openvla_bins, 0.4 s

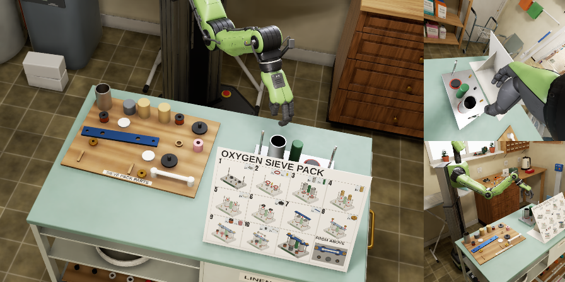R 193 -83 1681, -6 63 77, 38 73 -57, 57, tips 15 11 125, 24 83 125, 6 83 126, -10 40 66. Base. Camera 1500, 4 -63 -78

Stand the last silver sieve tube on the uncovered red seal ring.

127 128 127 128 129 130 152 128 128 128 128 128 128 128 128 128 128 128 128 128 128 96
